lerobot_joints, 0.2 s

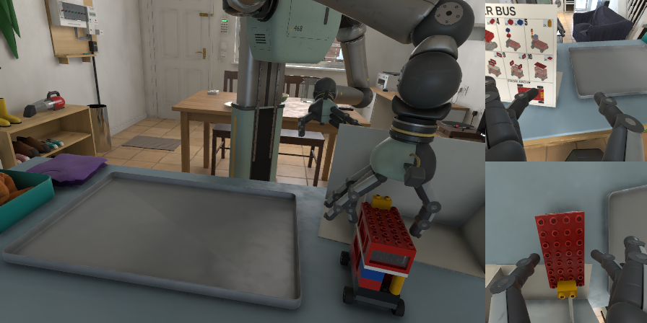R joints 94 21 -127 50 -65 23 -99, 679 -310 144, 0 -4 -100, -74 -67 3, 82, tips 0 -52 145, 23 91 138, 0 48 147, -23 91 138. L joints 7 29 -81 131 36 -43 87, 346 -111 182, 62 -65 -44, -74 -66 -7, 90, tips 0 55 145, 23 -102 129, 0 -52 147, -23 -102 129. Torso joints 788. Base. Camera 887 -752 410, -76 52 -38, 54 84 6
{"right_j1.pos": 94.1, "right_j2.pos": 21.3, "right_j3.pos": -127.4, "right_j4.pos": 49.5, "right_j5.pos": -64.7, "right_j6.pos": 23.4, "right_j7.pos": -99.4, "right_grip.pos": 65, "right_thumb_x.pos": 0.0, "right_thumb_y.pos": -52.0, "right_thumb_z.pos": 145.3, "right_index_x.pos": 23.0, "right_index_y.pos": 91.0, "right_index_z.pos": 138.1, "right_middle_x.pos": 0.0, "right_middle_y.pos": 47.8, "right_middle_z.pos": 146.8, "right_ring_x.pos": -23.0, "right_ring_y.pos": 90.8, "right_ring_z.pos": 138.1, "left_j1.pos": 6.8, "left_j2.pos": 28.5, "left_j3.pos": -80.6, "left_j4.pos": 130.6, "left_j5.pos": 35.6, "left_j6.pos": -43.1, "left_j7.pos": 87.1, "left_grip.pos": 71, "left_thumb_x.pos": 0.0, "left_thumb_y.pos": 55.1, "left_thumb_z.pos": 145.1, "left_index_x.pos": 23.0, "left_index_y.pos": -102.4, "left_index_z.pos": 129.3, "left_middle_x.pos": 0.0, "left_middle_y.pos": -52.5, "left_middle_z.pos": 146.9, "left_ring_x.pos": -23.0, "left_ring_y.pos": -102.0, "left_ring_z.pos": 129.4, "t1.pos": 788.3, "forward.pos": 0.0, "left.pos": 0.0, "turn_left.pos": 0.0}

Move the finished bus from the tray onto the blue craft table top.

{"right_j1.pos": 95.1, "right_j2.pos": 21.8, "right_j3.pos": -127.2, "right_j4.pos": 50.5, "right_j5.pos": -65.5, "right_j6.pos": 23.5, "right_j7.pos": -99.4, "right_grip.pos": 66, "right_thumb_x.pos": 0.0, "right_thumb_y.pos": -51.4, "right_thumb_z.pos": 145.2, "right_index_x.pos": 23.0, "right_index_y.pos": 101.6, "right_index_z.pos": 130.1, "right_middle_x.pos": 0.0, "right_middle_y.pos": 49.1, "right_middle_z.pos": 146.7, "right_ring_x.pos": -23.0, "right_ring_y.pos": 101.4, "right_ring_z.pos": 130.1, "left_j1.pos": 6.8, "left_j2.pos": 28.5, "left_j3.pos": -80.6, "left_j4.pos": 130.6, "left_j5.pos": 35.7, "left_j6.pos": -43.1, "left_j7.pos": 87.1, "left_grip.pos": 71, "left_thumb_x.pos": 0.0, "left_thumb_y.pos": 54.7, "left_thumb_z.pos": 145.1, "left_index_x.pos": 23.0, "left_index_y.pos": -101.9, "left_index_z.pos": 129.4, "left_middle_x.pos": 0.0, "left_middle_y.pos": -52.2, "left_middle_z.pos": 146.9, "left_ring_x.pos": -23.0, "left_ring_y.pos": -101.7, "left_ring_z.pos": 129.7, "t1.pos": 788.3, "forward.pos": -0.2, "left.pos": 0.1, "turn_left.pos": 0.0}
